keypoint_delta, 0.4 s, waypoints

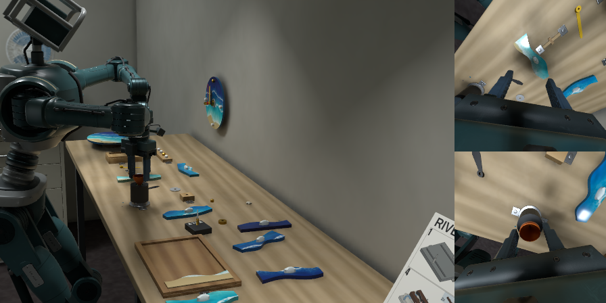R -269 570 1853, 1 100 0, 82 0 -57, 50. L -307 531 2107, -1 100 -1, 54 1 84, 68. Base. Camera 667, 1 25 97, 100 -2 0

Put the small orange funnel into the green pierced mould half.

R499485499475500518525499484 L500500500 B500500500
